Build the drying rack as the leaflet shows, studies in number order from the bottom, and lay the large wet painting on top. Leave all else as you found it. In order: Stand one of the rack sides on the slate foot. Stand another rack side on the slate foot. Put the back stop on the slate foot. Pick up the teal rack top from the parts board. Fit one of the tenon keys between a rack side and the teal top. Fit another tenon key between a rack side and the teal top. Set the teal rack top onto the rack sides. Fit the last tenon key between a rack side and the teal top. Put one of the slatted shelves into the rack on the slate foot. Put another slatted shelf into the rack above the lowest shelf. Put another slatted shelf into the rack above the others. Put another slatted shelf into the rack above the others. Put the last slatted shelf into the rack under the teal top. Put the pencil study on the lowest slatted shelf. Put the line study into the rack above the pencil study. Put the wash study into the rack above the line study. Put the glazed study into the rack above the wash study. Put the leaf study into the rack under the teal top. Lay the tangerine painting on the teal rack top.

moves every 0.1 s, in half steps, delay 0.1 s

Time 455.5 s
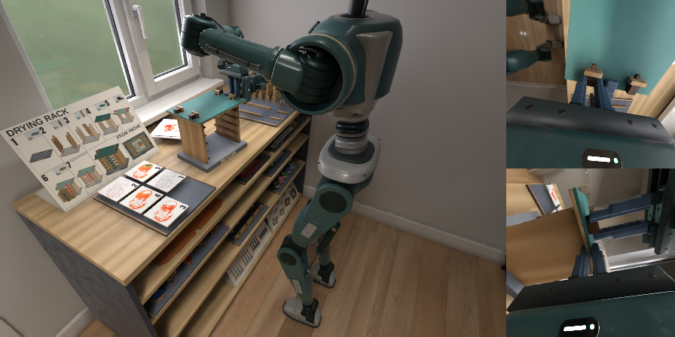C537 R471608517439501421500400499012e572580578 L480606512499600499420500560019e465536440

hold
hold
hold
hold
hold
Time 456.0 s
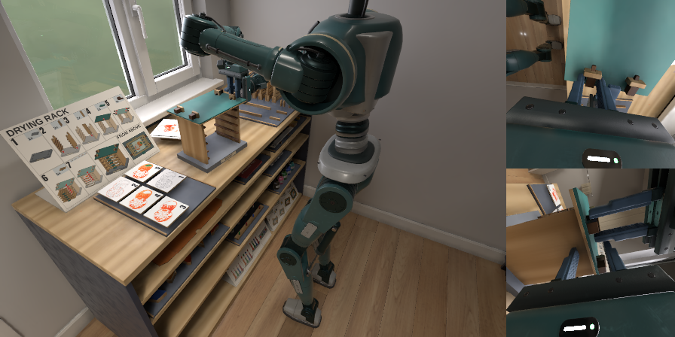C537 R471609517439501421499400499046e572580578 L479606512499600499420500560024e465536440

R503500503 L500496500
R509498511 L500488500
R518498522 L501480499
R527500535501500501500 L500476497500502500500
R537500552510498507500 L492476485501510501500
R544500567522496515500 L484478467504522501500
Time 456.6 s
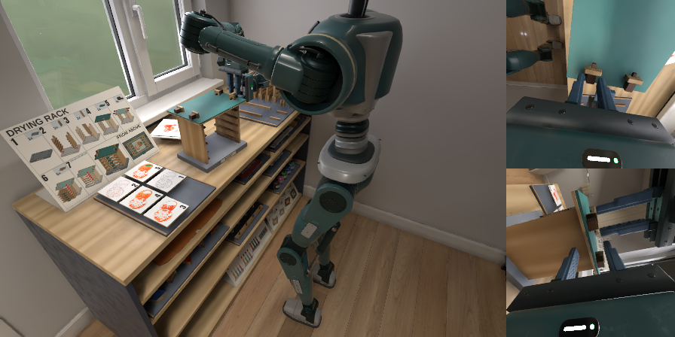C537 R474608522438501421500400498046e576578579 L480602512499600499421500561024e466534439

R551500578536492522500 L475482445507536501500
R552502585550486532500 L467488424509550502500
R551500592558480537500 L460490407509562502500
R550502591561472540500 L454492399507566501500e481508378
R550502591561466537500 L454494396506564503500e493508377
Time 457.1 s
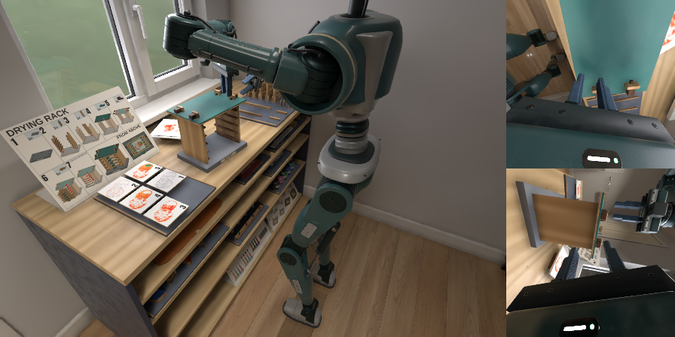C537 R488608543444517419524410464046e587570583 L472598495498600506449494586024e460533418

R550504588561464534500 L452500395505562507500
R548504587561460531500 L450504395505560510500
R546504583559458530500 L450510398505554510500
R545504581560456533500 L448514396503552511500
R544504580557456533500 L448518396501550514500
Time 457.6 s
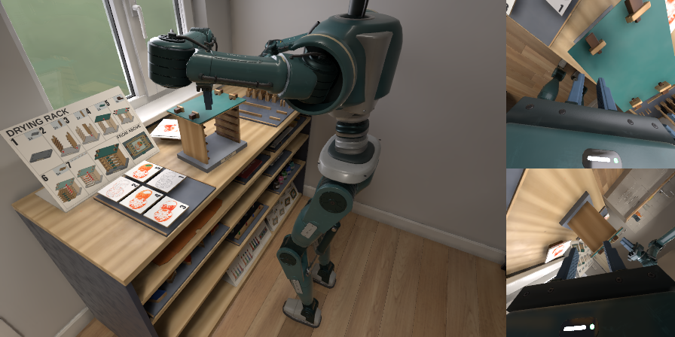C537 R500609565460545420561448440046e589563584 L461598470498599512498488599024e461539385

R545504581555452531500 L450518395498552520500
R544504580552448529500 L451520396497554524500
R544502580551444527500 L450520398493556529500
R542500581549442523500 L450520398492556533500
R542502581548440519500 L454518407492552536500
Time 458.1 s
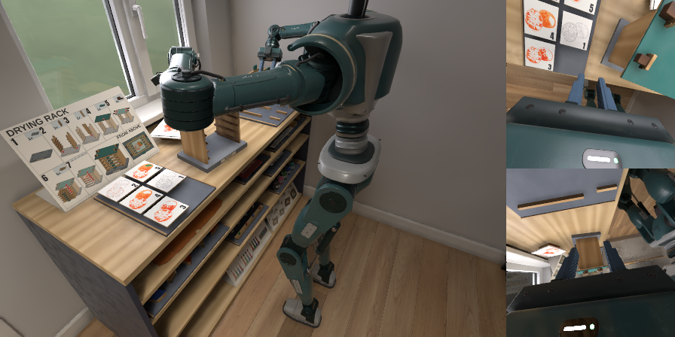C537 R513610589476575438594501466046e590559585 L446603438485598515551495586024e474547358

R544502583548438516500e497478500 L459516417492548533500
R542500581547440513500 L467512432494538527500
R541500586546438512500 L475508447495530520500
R541500586543438509500 L483506465498522514500
R542500587543436506500 L488504478499514510500
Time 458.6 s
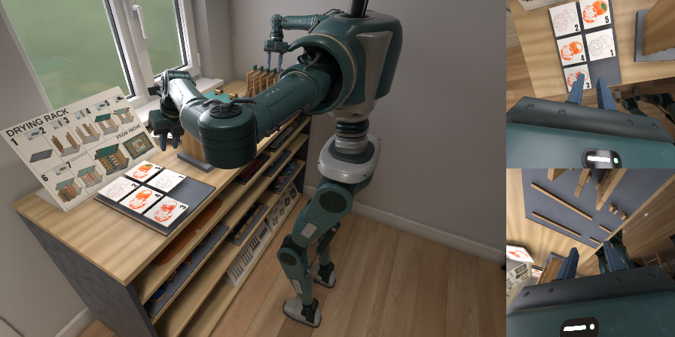C537 R525610611491594467595518526046e590555585 L436607418467592519579517559024e492554342

R541500583537436504500 L494502486497506506500
R536498576531438501500 L497500494499502501500
R530498565525446499500
R524498551518458498500
R519498536511470497500
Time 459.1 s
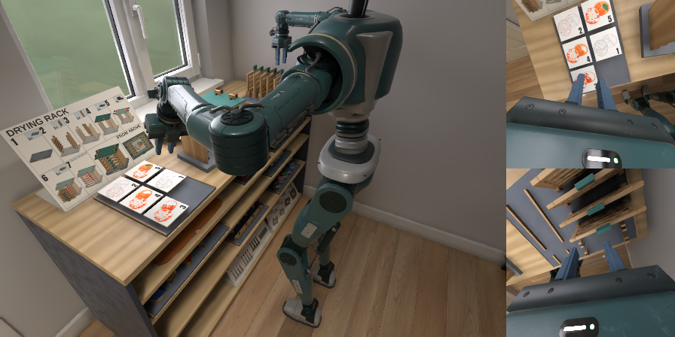C537 R535610632499600495565504576046e592553585 L435608414464591520582521553024e495555340

R510498522507482498500
R503498511504490498500
R502500504
hold
hold
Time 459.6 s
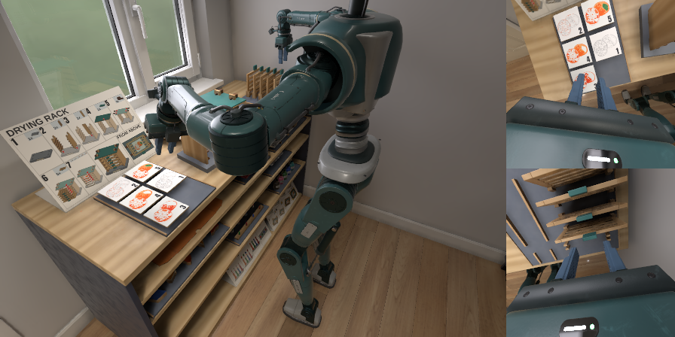C537 R538609638501600501551498586046e591553585 L435608414464591520582521553024e495555340

hold
R500506500
R500512500
R497522500
R497532500
R499538501
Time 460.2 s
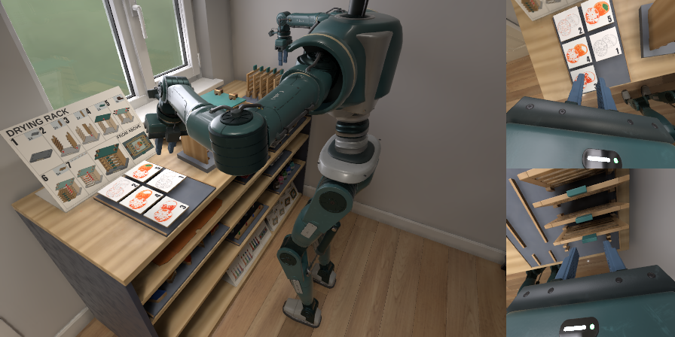C537 R537613638501600501551498586046e591554585 L435608414464591520582521553024e495555340

R500540503
R501536501
R500528500
R500518500
R500512500
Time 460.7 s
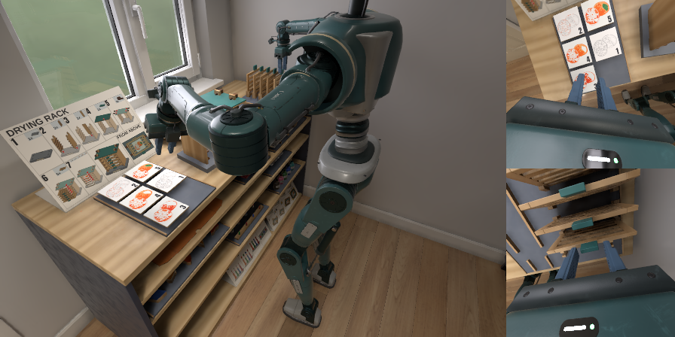C537 R537622638501600501551498586046e590557585 L435608414464591520582521553024e495555340

hold
hold
hold
R500500500500498500460
R500500500500498500460
R500500500500500500460
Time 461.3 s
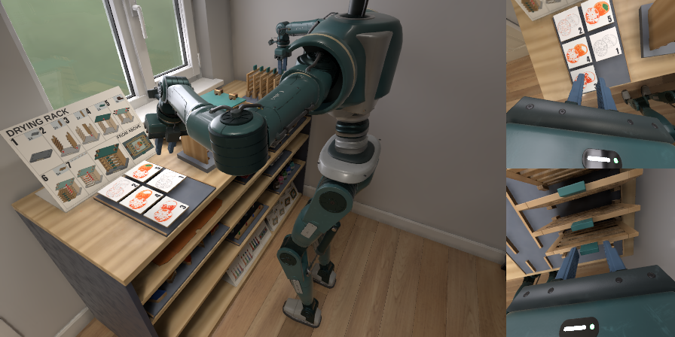C537 R537623638501600501551498586046e589558585 L435608414464591520582521553024e495555340

R500500500500500500467
hold
hold
R500496500
R500492500
R500480500
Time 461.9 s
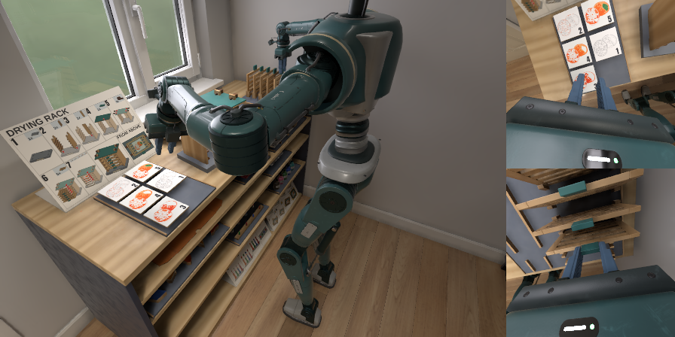C537 R537623638501600501551498586031e589558585 L435608414464591520582521553024e495555340

R499468499
R499456499
R500446500
R500442500
R500446500
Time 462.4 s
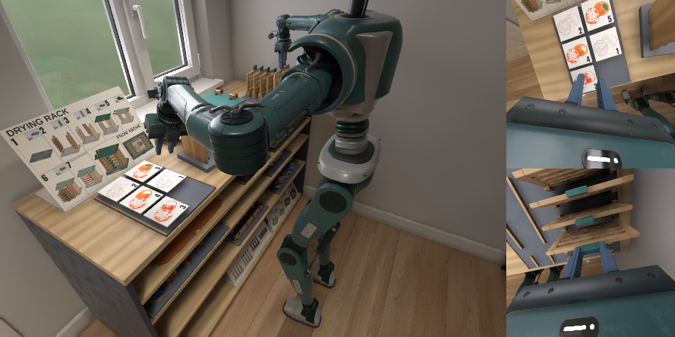C537 R537614638501600501551498586031e590555585 L435608414464591520582521553024e495555340

R500460500
R500476500e499484499
R500488500
hold
hold
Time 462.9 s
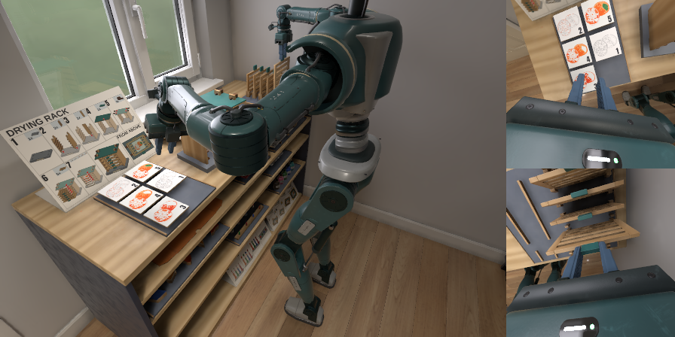C537 R537604638501600501551498586031e590551585 L435608414464591520582521553024e495555340

hold
B497501502
B489504510
B476509520
R501494496 B464513530
B453517539
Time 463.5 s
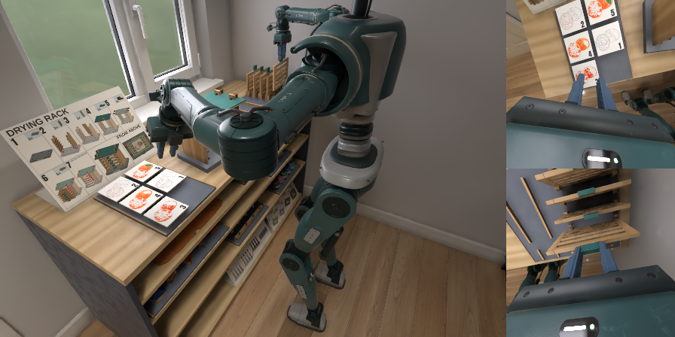C537 R535605634501600501548499588031e590551581 L439608407463591519580521556024e501555334

B446519545
B442520549
B441520549
B441519549
B444518546
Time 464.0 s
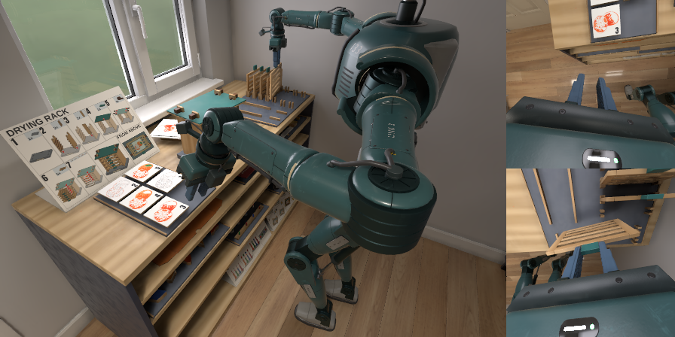C537 R526604602501600501533498594031e589551560 L469608363461591513570521568024e543555302

B452516541
B462514533
B473510524
B485506513
R499502501
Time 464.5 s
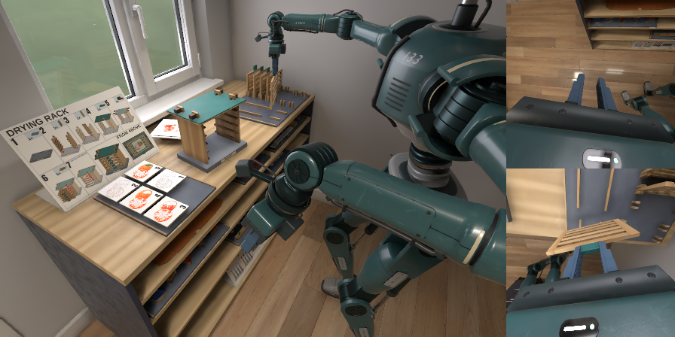C537 R523604577500600502520498598031e591551543 L498608332459591508560521577024e581555281

hold
hold
hold
hold
hold
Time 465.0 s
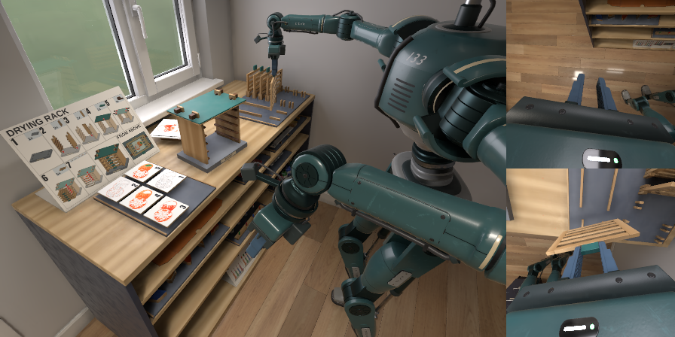C537 R523604575500600501519498598031e591551542 L501608330459591507559521578024e583555280

hold
hold
hold
R506498487
R516496474
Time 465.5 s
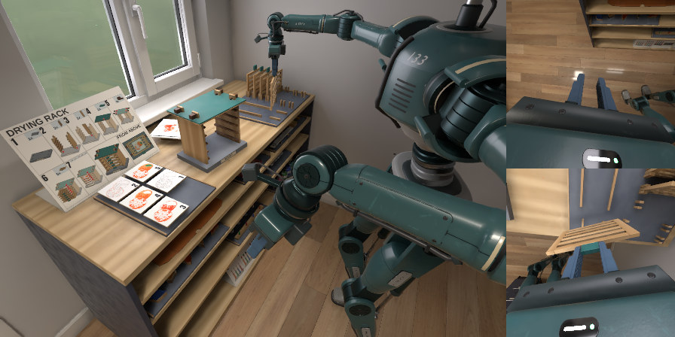C537 R523604575500600502519498598031e591551542 L501608330459591507559521578024e583555280

R529494450
R538494432499500501500
R541500416496496507500
R537510409494490513500
R523526410490482523500
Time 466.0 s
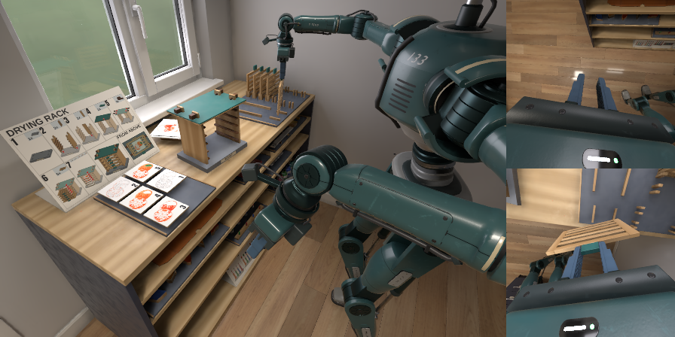C537 R532604558496600501517500599031e606551546 L501608330459591507559521578024e583555280

R507542412486476533500
R493554418485468543500
R488560418485462549500
R486562420487456550500
R485560419488454552500
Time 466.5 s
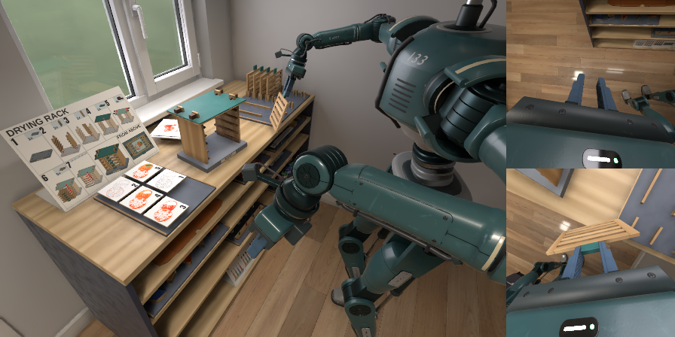C537 R532617535463592484486511598031e625554546 L501608330459591507559521578024e583555280

R485558416491454551500
R486554414495458550500
R487542413500472548500
R487530410499484545500
R489516425497492536500
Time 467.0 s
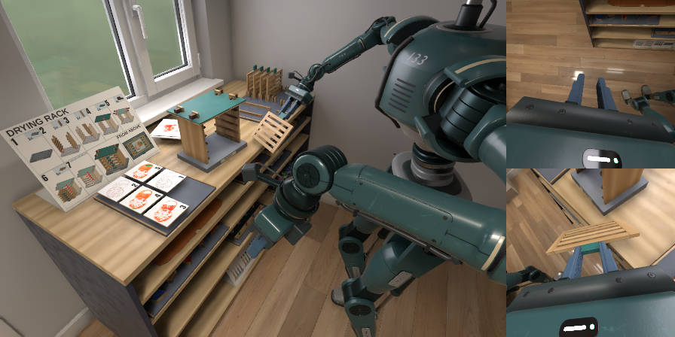C537 R528630512436567463450501587031e627556546 L501608330459591507559521578024e583555280

R492508447497500524500
R492502461498504517500
R494500462497506516500
R494496459495504517500
R492496458495504517500e486520498
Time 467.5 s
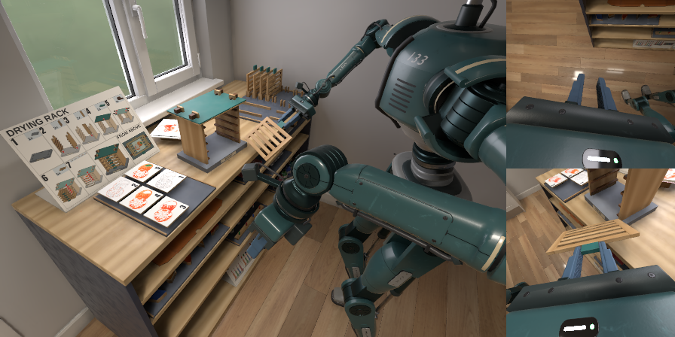C537 R526632499423552463452492588031e623559546 L501608330459591507559521578024e583555280

R488496435494506527500e470538497
R487496404492510539500e450564493
R483492388491512546500e430586482
R481492391492512547500
R476498408494518543500
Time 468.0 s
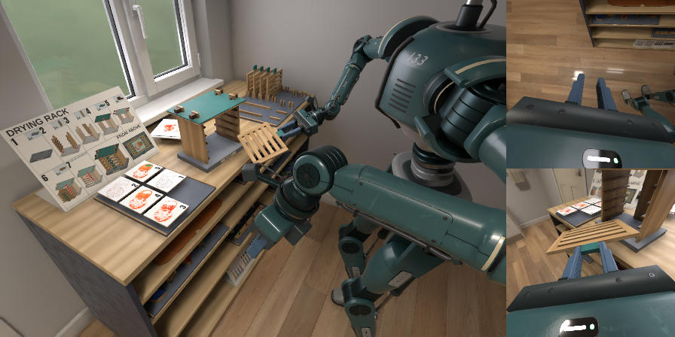C537 R522630476408522467463485592031e612572544 L501608330459591507559521578024e583555280

R471508431496528531500
R467518456498538520500
R461528478499548510500
R457534491497554506500
R457534496496558504500
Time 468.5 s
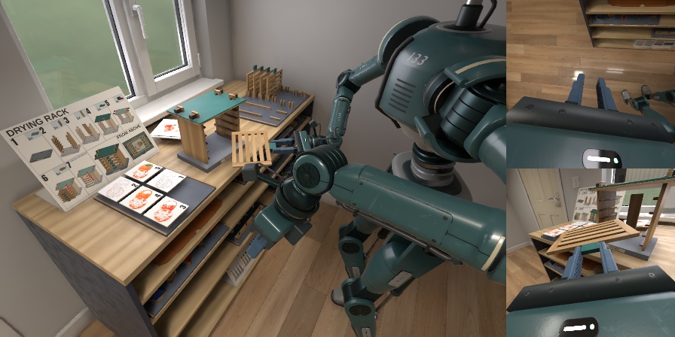C537 R514635463400501500500482598031e596600528 L501608330459591507559521578024e583555280

R457534496492558503500e459570393
R457534496489556506500e459558387
R460534496488550508500
R469532496486544506500
R474524496486536506500
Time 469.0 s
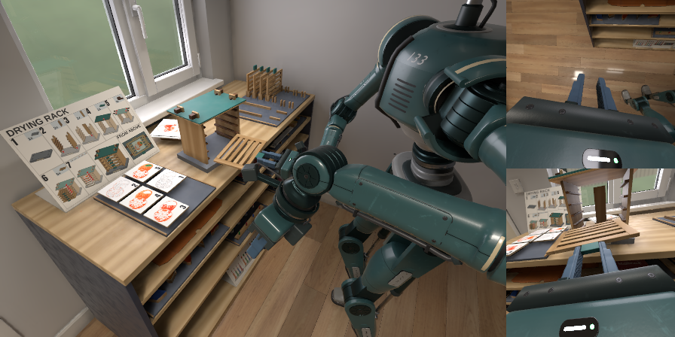C537 R503644462413499549549492587031e586618499 L501608330459591507559521578024e583555280

R479518497489528506500
R486512498493518505500
R491508498496510502500
R496504499497506500500
hold
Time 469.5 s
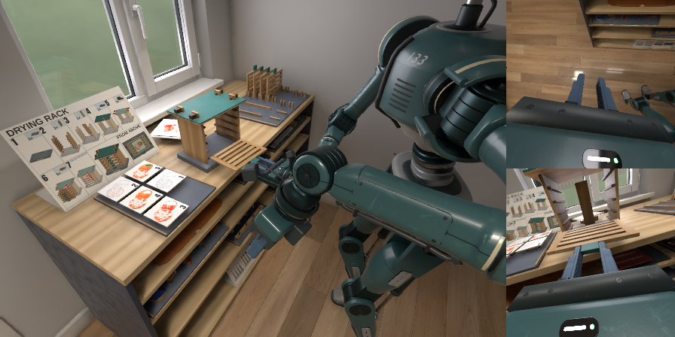C537 R499649461424500565565500576031e581621482 L501608330459591507559521578024e583555280

hold
R500498503501500501500
hold
hold
R496498502
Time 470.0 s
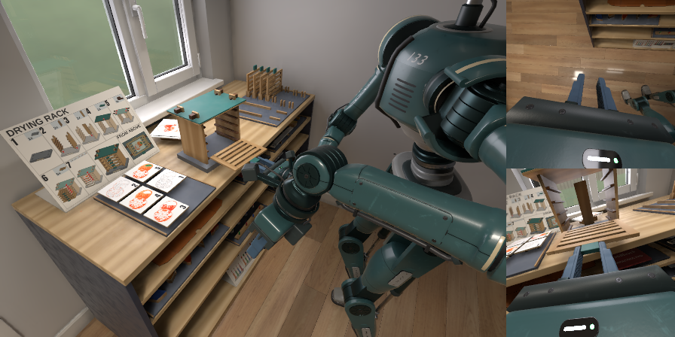C537 R499649461425500566566501575031e581621482 L501608330459591507559521578024e583555280

R494498503501502501500
R492498506
R492498506
R490498505
R490500505
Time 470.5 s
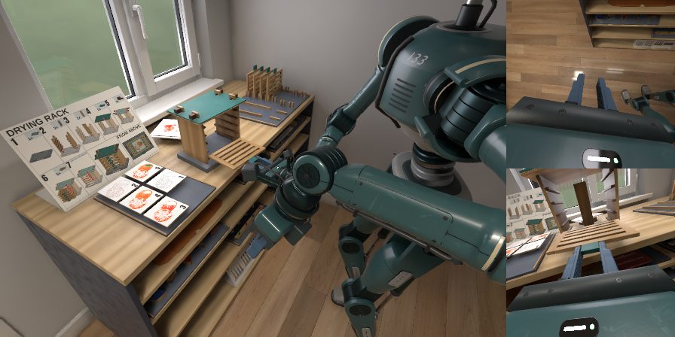C537 R497648462425500566566501575031e580621481 L501608330459591507559521578024e583555280

R489500503
R489500503
R490498505
R492498506
R493500507500498500500
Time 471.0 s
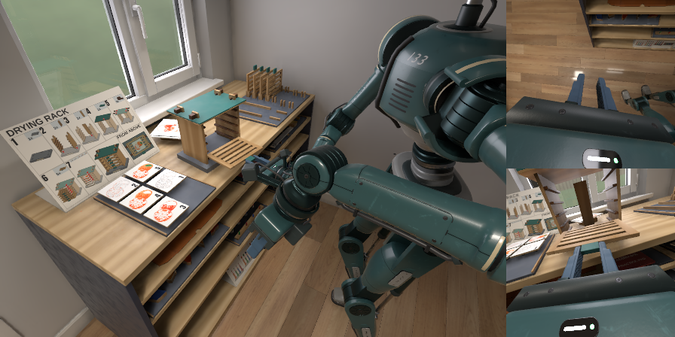C537 R494648463426500567567501574031e579620481 L501608330459591507559521578024e583555280

R496500510500496500500
R498498511500496500500
R498500509501496501500
R499500504
hold
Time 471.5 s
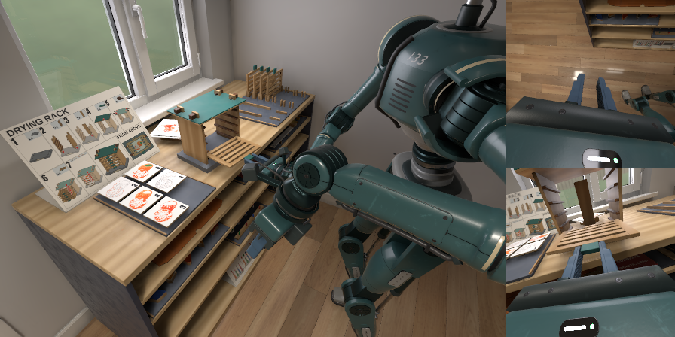C537 R493648466423500564564500577031e579620484 L501608330459591507559521578024e583555280

hold
R496500504
R492500509500498500500
R484500518
R474502525500498500500
R462502533501498501500
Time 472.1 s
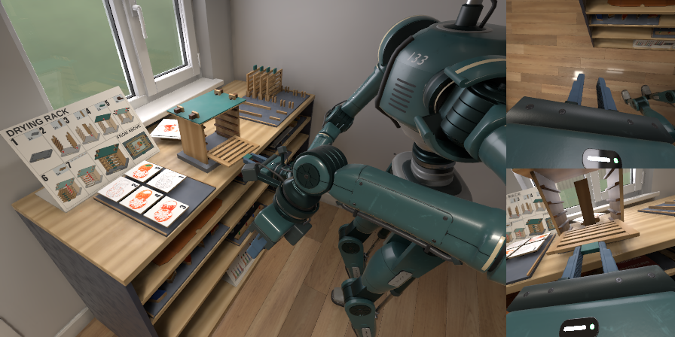C537 R491648468423500564564500577031e579619485 L501608330459591507559521578024e583555280

R455500538
R450500541500498500500
R448502539
R451502536
R458502532
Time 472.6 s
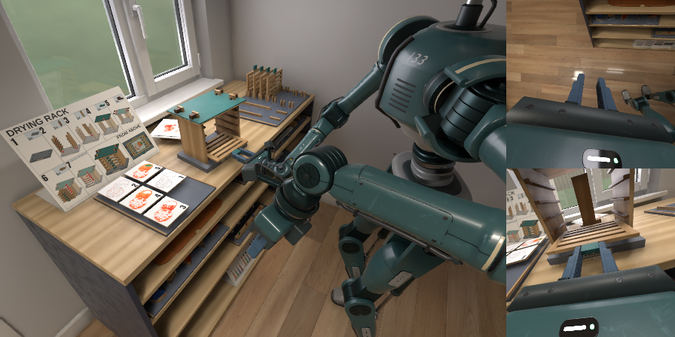C537 R479649478422500562562500578031e574616487 L501608330459591507559521578024e583555280

R467500527
R476502521
R482502514
R489500506
hold
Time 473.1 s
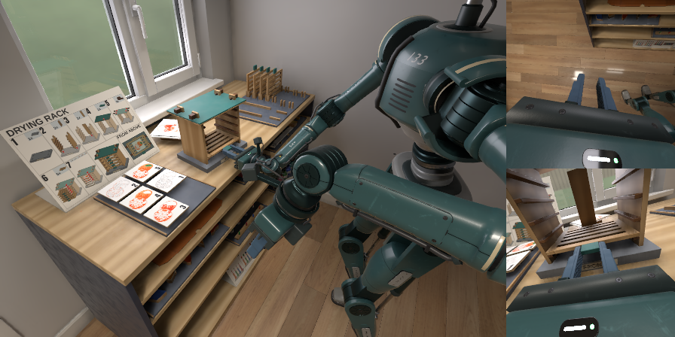C537 R471649484422500562562500578031e570613485 L501608330459591507559521578024e583555280

hold
R500500500
hold
R500500500500500500515
hold
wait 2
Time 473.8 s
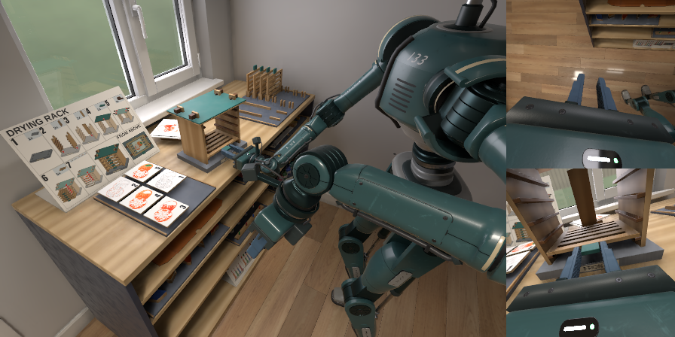C537 R470649485422500562562500578040e569613484 L501608330459591507559521578024e583555280

hold
R507500495
R515500489
R529500480
R539500478499496499500
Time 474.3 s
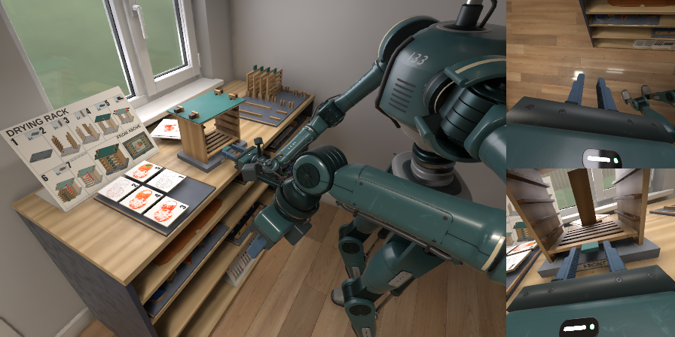C537 R472649483422500562562500578046e570613485 L501608330459591507559521578024e583555280

R546496491497488497500e534506558
R550488513496480496500
R550482543488470495500
R547478564484462494500
R548474578480456495500
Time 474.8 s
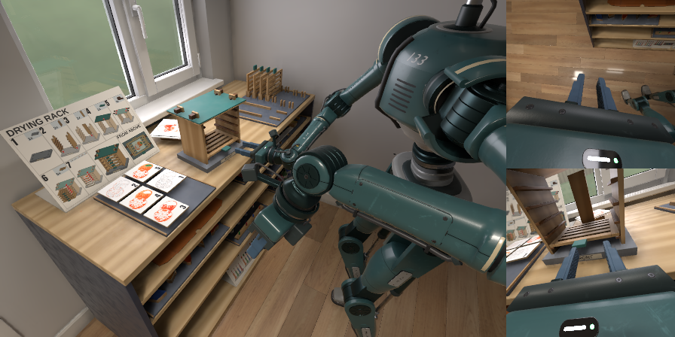C537 R485646487412507547547504588046e581613504 L501608330459591507559521578024e583555280

R548470584476454497500
R548470590474458493500
R546472593474464487500
R544472597476470478500
R542474597482476470500
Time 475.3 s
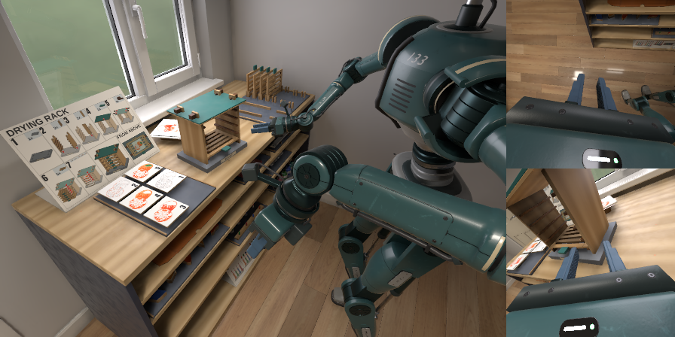C537 R498639510403521509513522597046e603590536 L501608330459591507559521578024e583555280

R542476597484480464500
R542476600487482461500
R542478600487482461500
R539474597487484461500
R539472594491488457500
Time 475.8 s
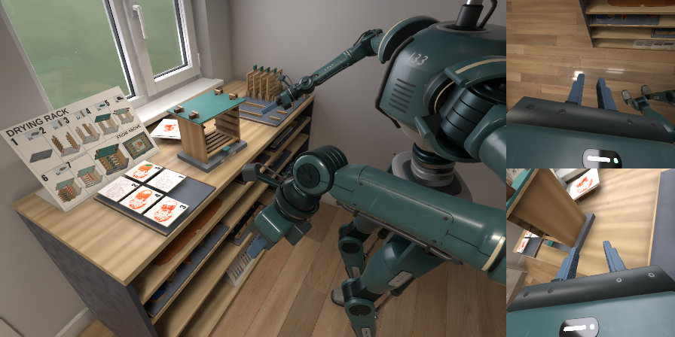C537 R508632537415552487506532594046e619567546 L501608330459591507559521578024e583555280

R536466595498494455500
R533464595506502452500
R531462593512508448500
R528458591514512448500
R527456589517512451500
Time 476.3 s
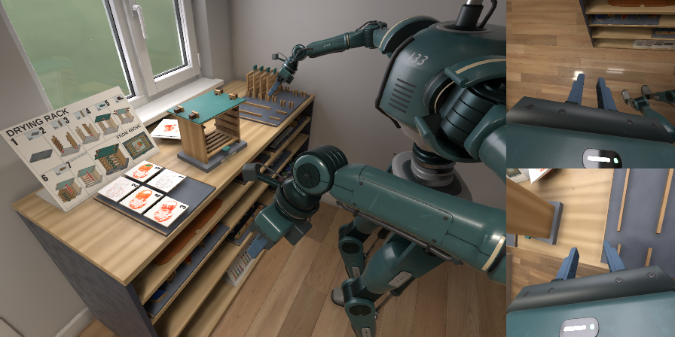C537 R518622562445583490520525595046e619560547 L501608330459591507559521578024e583555280

R524460578516510455500
R520464567514508461500
R515470552511506470500
R512480538507504477500
R505488524506502484500
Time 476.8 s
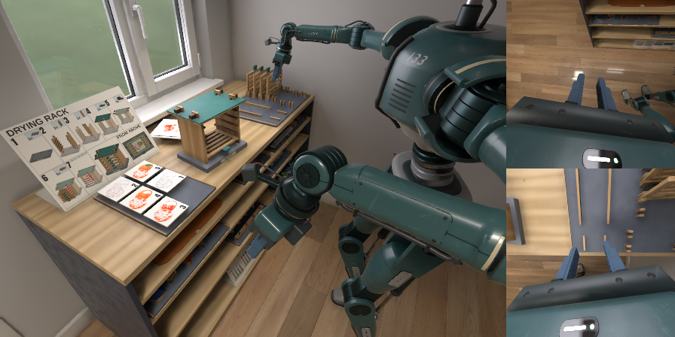C537 R523613580475597503533506594046e605561546 L501608330459591507559521578024e583555280

R504492514504502490500
R502496507
R500498503501500499500
hold
hold
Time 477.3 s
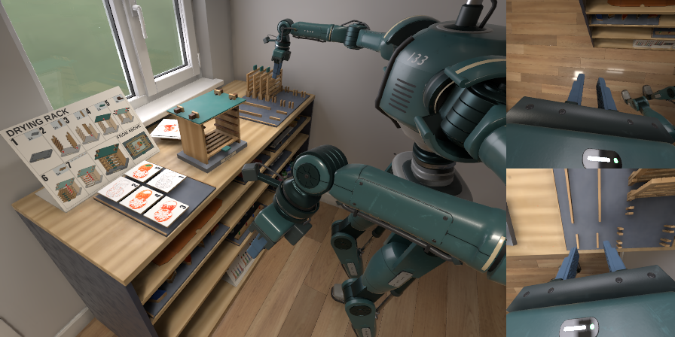C537 R525611584483598506535500594046e600560545 L501608330459591507559521578024e583555280

hold
B501500500
B504496497
B510490493
B517483489
B524477484
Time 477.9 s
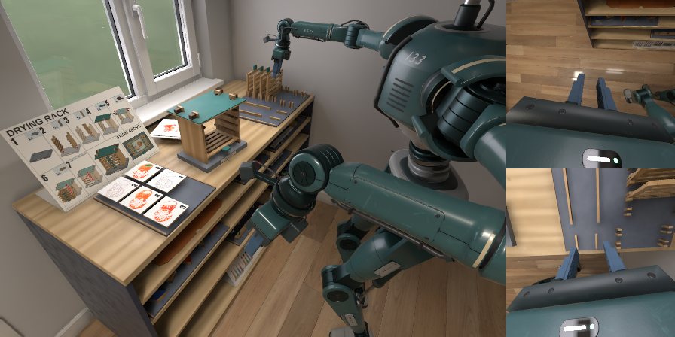C537 R525610586483598507536500593046e600560547 L499608332459591507560521577024e580555283

B530472480
B534468478
B536466476
B536465475
B536465476
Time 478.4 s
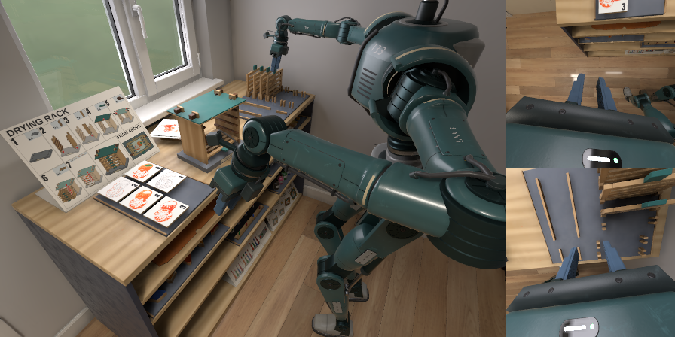C537 R525611611484598508543500590046e597560566 L481608360460591510566521573024e558555304

B534467478
B530471480
B525476482
B519482487
B513488492
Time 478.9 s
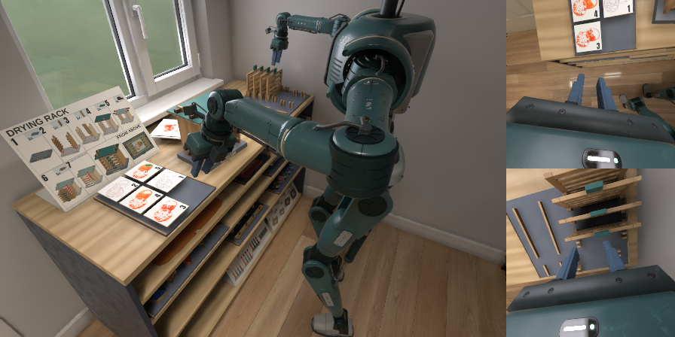C537 R527611636484598509549500587046e596560587 L464608389461591513571521567024e536555329

hold
hold
hold
hold
hold
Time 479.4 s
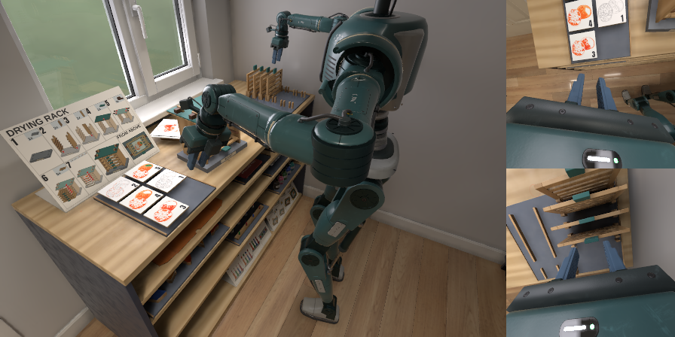C537 R529611643484598509551500586046e596560591 L461608397461591514572521566024e532555333

R499508501
R499512501
R497524503
R497534506
R497540506
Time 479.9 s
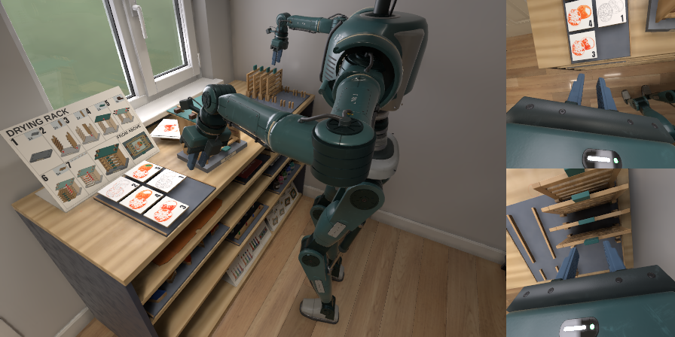C537 R528613643485598509551500586046e595561591 L461608397461591514572521566024e532555333

R499542504
R499536501
R499530501
R499520501
R500514500
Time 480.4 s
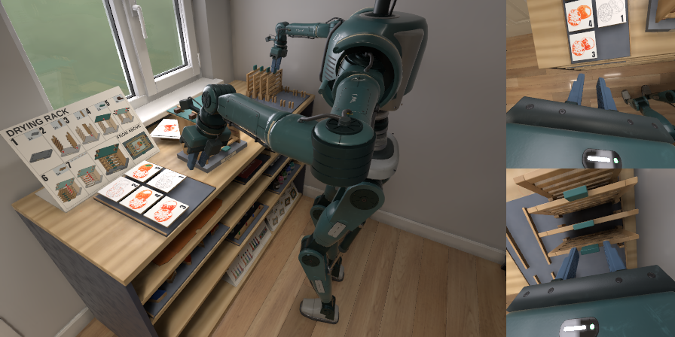C537 R528623644485598509551500586046e593564590 L461608397461591514572521566024e532555333

hold
hold
hold
R500500500500500500460
R500500500500500500460
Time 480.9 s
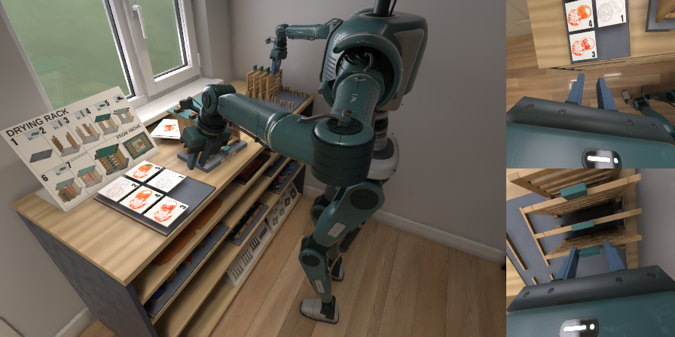C537 R528625644485598509551500586046e593565590 L461608397461591514572521566024e532555333

R500500500500500500460
R500500500500500500467
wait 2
R500496500
R500492500
R500480500
